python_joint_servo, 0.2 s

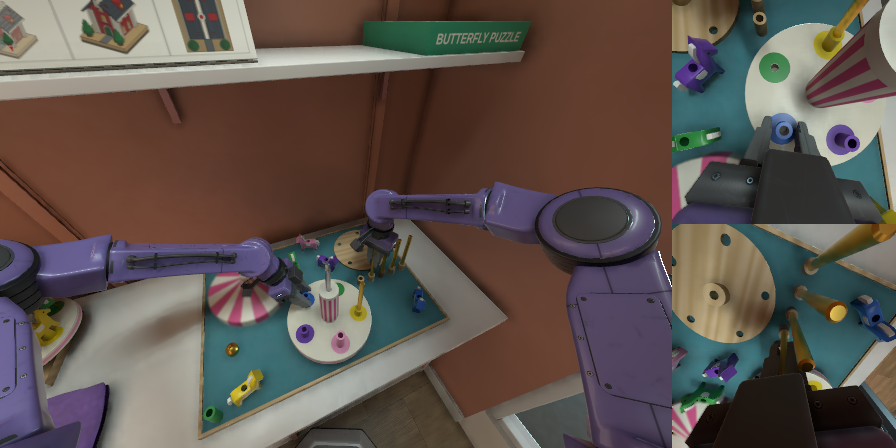R joints 118 15 44 80 -32 -74 101, 566 -105 887, 0 0 -100, -59 -81 0, 11. L joints 113 46 50 113 -54 -44 -24, 463 96 852, 5 -47 -88, -99 -11 0, 35. Torso joints 703. Base. Camera 134 2 1426, 74 2 -67, 2 -100 0
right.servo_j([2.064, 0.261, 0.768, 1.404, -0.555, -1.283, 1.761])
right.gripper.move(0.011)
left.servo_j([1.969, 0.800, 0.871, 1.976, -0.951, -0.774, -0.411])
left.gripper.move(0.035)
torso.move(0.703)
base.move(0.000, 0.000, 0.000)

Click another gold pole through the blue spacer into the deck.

right.servo_j([2.141, 0.265, 0.789, 1.409, -0.480, -1.368, 1.755])
right.gripper.move(0.006)
left.servo_j([1.985, 0.809, 0.873, 1.983, -0.937, -0.789, -0.409])
